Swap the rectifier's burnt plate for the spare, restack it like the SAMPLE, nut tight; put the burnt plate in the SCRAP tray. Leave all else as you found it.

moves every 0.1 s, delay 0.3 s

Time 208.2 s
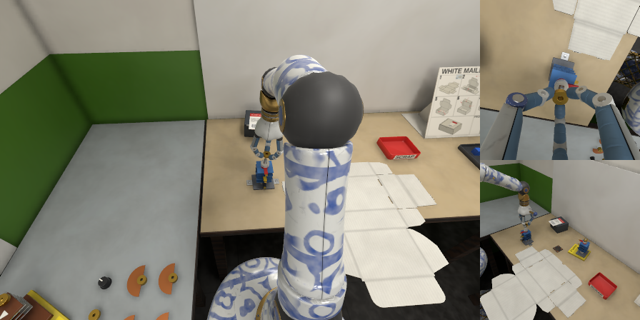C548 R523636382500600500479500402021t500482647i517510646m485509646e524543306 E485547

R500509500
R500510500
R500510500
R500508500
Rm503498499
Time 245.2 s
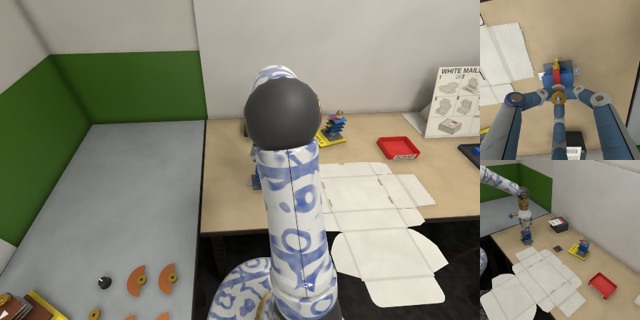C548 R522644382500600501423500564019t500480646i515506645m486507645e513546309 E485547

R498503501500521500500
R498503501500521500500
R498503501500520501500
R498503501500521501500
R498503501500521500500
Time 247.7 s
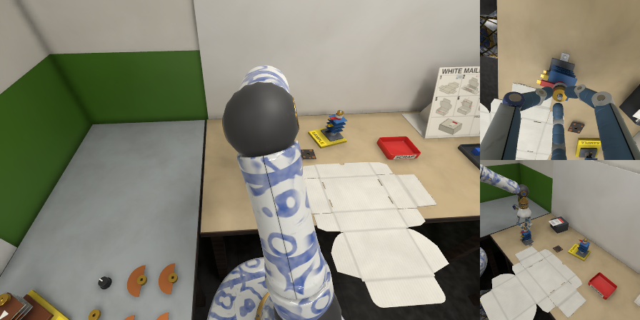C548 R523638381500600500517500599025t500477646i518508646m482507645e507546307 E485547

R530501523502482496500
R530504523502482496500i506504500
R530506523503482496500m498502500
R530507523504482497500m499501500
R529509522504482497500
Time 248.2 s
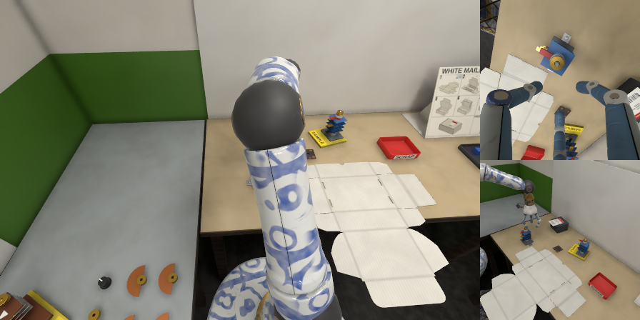C548 R535633391505600503490497599063t500460647i534519647m466519646e511549313 E485547

R529510522504482497500
R529511522504482497500
R529512522504482497500
R528514521504482498500
R527516521505482498500
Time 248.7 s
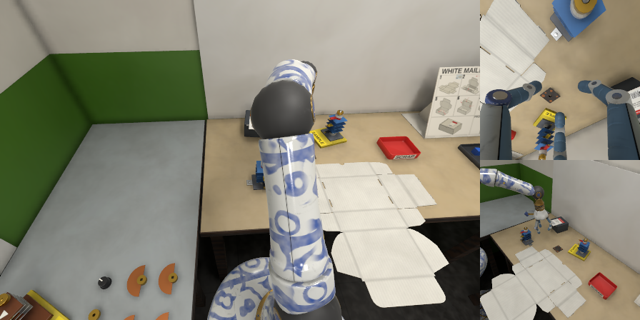C548 R551638403508599511458493590065t500459647i535520647m465520646e519554322 E485547

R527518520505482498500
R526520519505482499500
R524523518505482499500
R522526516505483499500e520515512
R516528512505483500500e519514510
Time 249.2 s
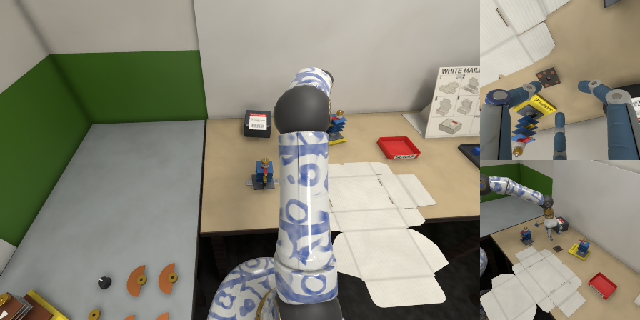C548 R565647414506598520430489571065t500459647i535520647m465520646e530561330 E485547

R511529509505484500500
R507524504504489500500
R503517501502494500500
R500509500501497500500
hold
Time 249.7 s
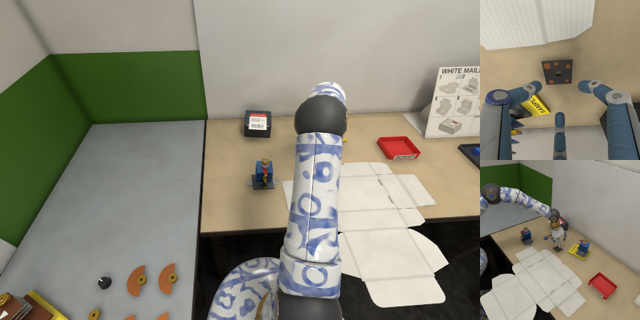C548 R573661420500596528413486548065t500459647i535520647m465520646e540568335 E485547

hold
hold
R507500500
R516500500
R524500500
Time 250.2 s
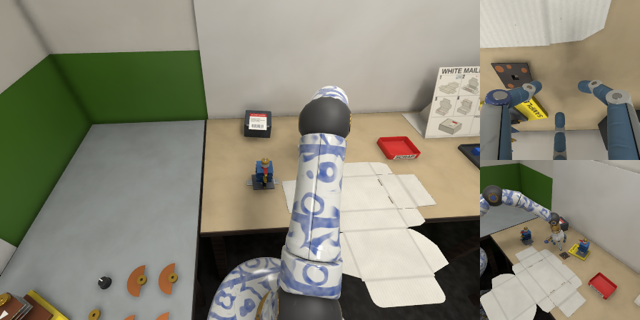C548 R573664420499596529412485545065t500459647i535520647m465520646e541569336 E485547

R528500499
R531500499
R530500500
R523504500
R516508501
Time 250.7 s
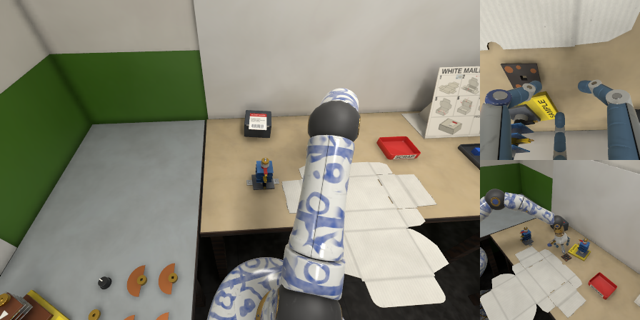C548 R586664420499596529412485545065t500459647i535520647m465520646e548572337 E485547

R508511500
R502511500
R500508499
hold
hold
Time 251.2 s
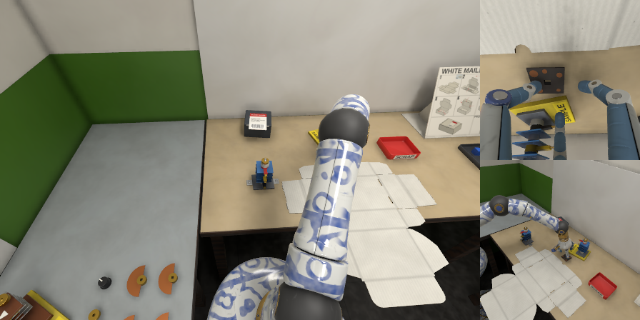C548 R593668420499596529412485545066t500459646i535520647m465520646e553577338 E485547

Rt500502501i497499500m502499500
Rt500507501i492496500m507496500
Rt500511500i489494500m510494500
Rt500503499i497498499m503498499
Rt500506498i493496498m508496498
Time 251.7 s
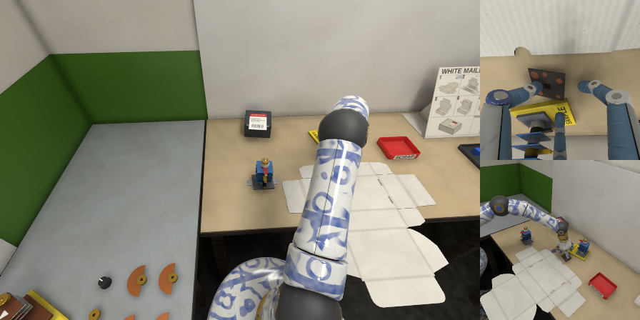C548 R593668420500596529412486545060t500462647i533519647m467519646e553577338 E485547

Rt500507498i492495497m509495497
Rt500507499
Ri495497499
R500499500t500504500i496497499m503499500
R500495500i496497499m502499500
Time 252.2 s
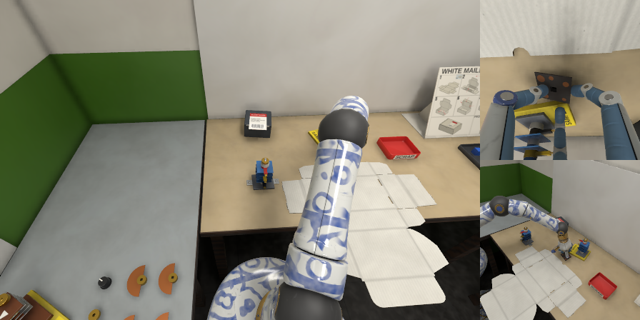C548 R593669420499596529412486545035t500473645i522513645m479512644e553577338 E485547

R500488500t500503500i496497499m502499500
R502478497t500502500
R504470494t500495502i506504503m493504503
R507467489i507504503m493504503
R507475489
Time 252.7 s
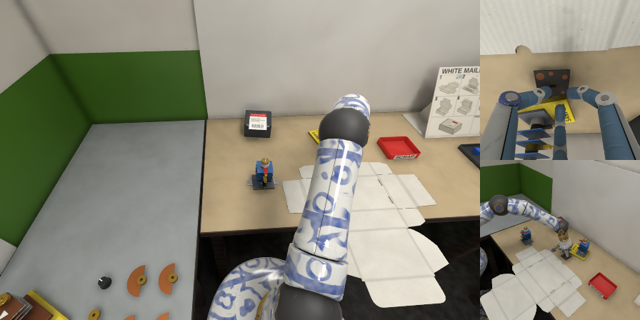C548 R593664420499596529412485545026t500477645i517510644m483510644e553575337 E485547

R504488494
hold
hold
hold
R500504502t500496500i504502500m496502500
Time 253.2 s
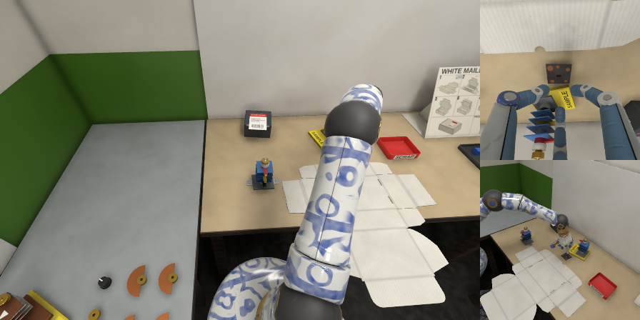C548 R596654416499596529412485545040t500472647i524514646m476514646e553569333 E485547

R501509505t500490500i509505500m491505500
R501512506500501500500t500488500i511506500m489506500
R500513507
R500513507
R501513507
R501511506
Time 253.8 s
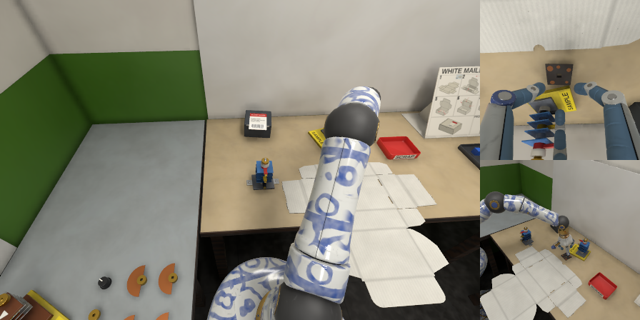C548 R596657418499596529412485546060t500461647i533519647m467519647e554573335 E485547

R501510505500501500500
R501506503
hold
R500499500
hold
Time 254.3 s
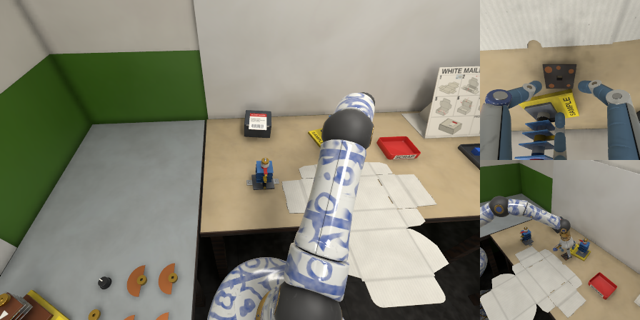C548 R596664421499596529413485547066t500459647i535520647m465521647e555578338 E485547

R500500500
R500505500
R499509500500500499500
R499511500
R499510500
R500507500501500500500
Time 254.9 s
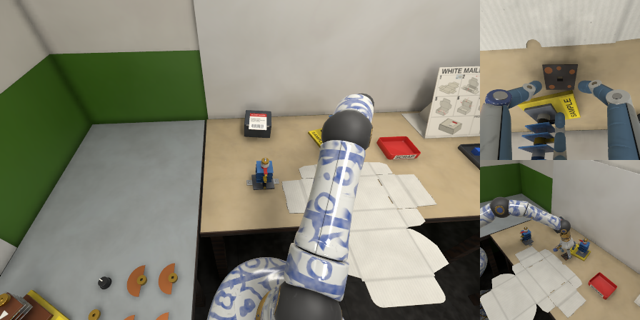C548 R596665421500596529413485547066t500459647i535520647m464521647e555578338 E485547

hold
hold
Rt500503500i498499500m502499500
Rt500509500i493496500m507496500
Rt500512500i490494500m510494500
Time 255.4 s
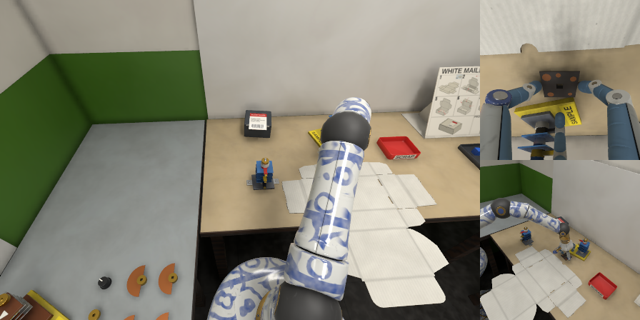C548 R596669421500595530413486547066t500459647i535520647m464521647e555579338 E485547

Rt500502500i498499500m502499500
Rt500505498i493495498m506496498
Rt500507498i490494497m508495497
R500499500i491494497
R500494500
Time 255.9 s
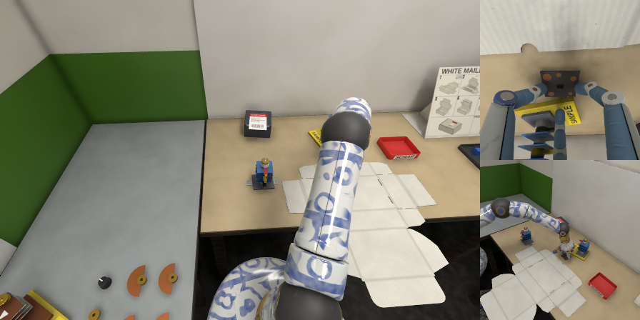C548 R596669421500595530413486547051t500467646i529518647m472516646e555579338 E485547

R500488499
R502478497
R504470494
R507467489
R509468486
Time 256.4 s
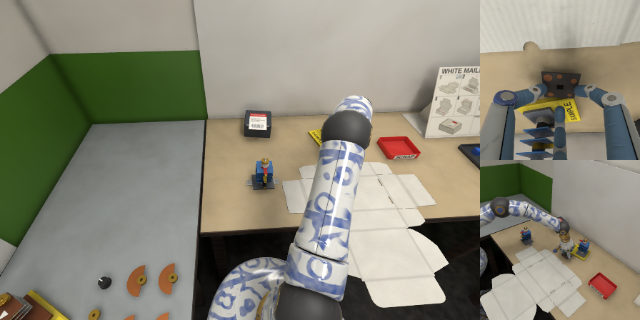C548 R596664421500595530413486547043t500468647i526520646m479512644e555577337 E485547

R509474487
R506482490
R503491495
hold
hold
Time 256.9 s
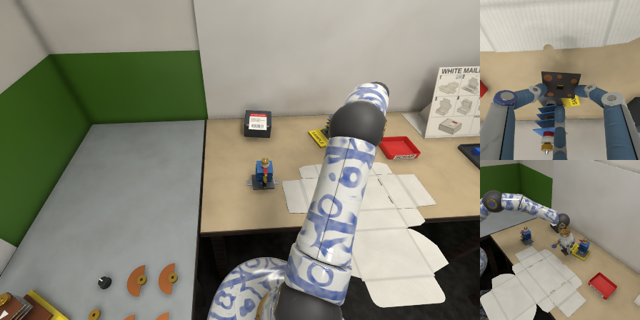C548 R600649415500595530413486547043t500468647i526520646m479512644e555568331 E485547

hold
E498501
E483506
E454517
E418530
E388541
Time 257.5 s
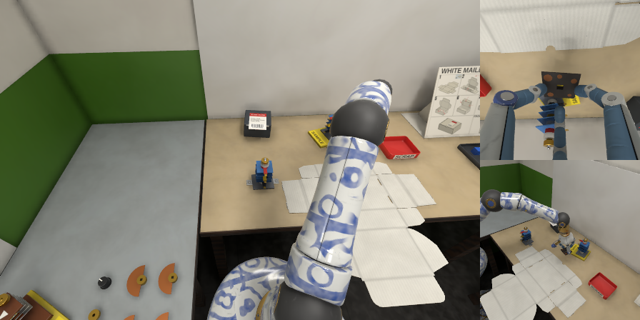C548 R598649416500595530412486545043t500468647i526520646m479512644e554568332 E484547

E369548
E366549
E379545
E408534
E444521
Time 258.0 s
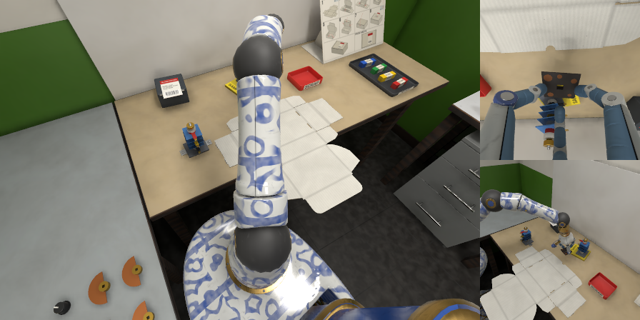C560 R486645442484595525401486493043t500468647i526520646m479512644e493564347 E453559

hold
hold
hold
hold
hold
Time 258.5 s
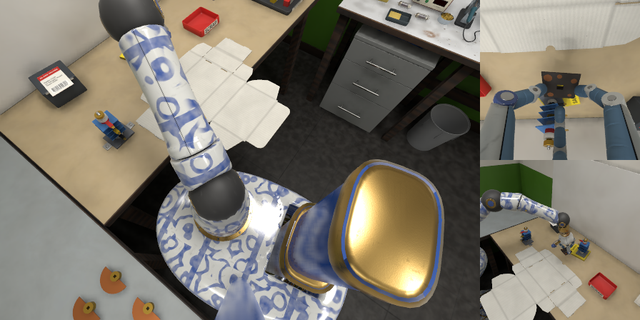C567 R420643428477595519409486462043t500468647i526520646m479512644e456562341 E434566

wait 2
B495498500
B487494500
B478490500
B471487500
B464484500
B458481500
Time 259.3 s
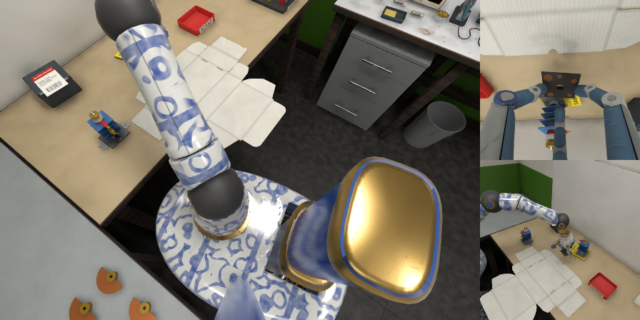C567 R419643428477595519409486462043t500468647i526520646m479512644e456562340 E434566

B453478500
B450477500
B448476500
B448476500
B449476500
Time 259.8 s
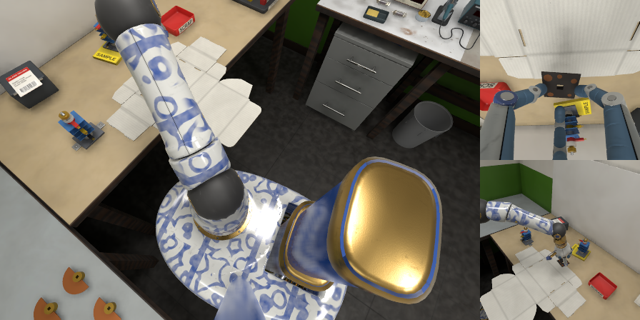C567 R419643428477595519409486462043t500468647i526520646m479512644e456562340 E434566

B452478500
B456480500
B461482500
B468485500
B475489500
